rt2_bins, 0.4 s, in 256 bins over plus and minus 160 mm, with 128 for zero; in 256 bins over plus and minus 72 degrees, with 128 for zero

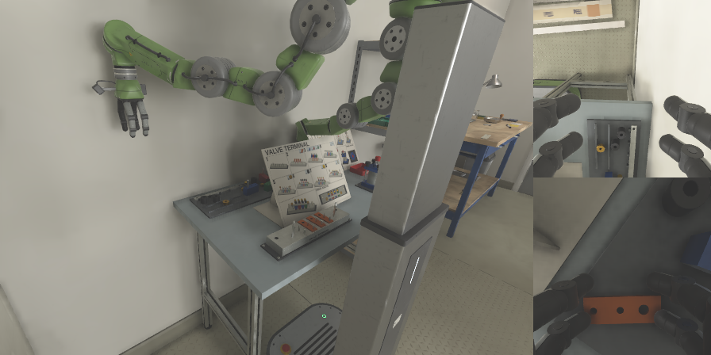R 483 -227 29, -13 16 -98, 79 61 0, 42, tips 18 -30 146, 18 28 146, -18 36 146, -18 -36 146. L 558 478 345, 0 0 -100, 100 0 0, 68, tips 19 42 147, 18 -42 146, -18 -42 147, -18 41 146. Base. Camera -329 688 551, 69 -60 -40, -64 -77 4

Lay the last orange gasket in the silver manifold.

0 128 131 145 128 128 128 148 128 128 128 128 128 128 128 127 128 128 129 128 128 128 128 128 128 128 118 128 128 128 128 128 128 128 128 128 128 128 128 128 128 128
